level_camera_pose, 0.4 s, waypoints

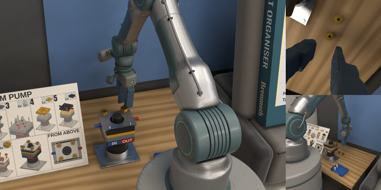R -33 953 1268, 0 100 1, -53 -1 85, 31. Base. Camera 1086, 3 59 81, 100 -5 0
R492738567500600501447499585031 B500500500

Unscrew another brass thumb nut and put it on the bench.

R491715558500600500426500568031
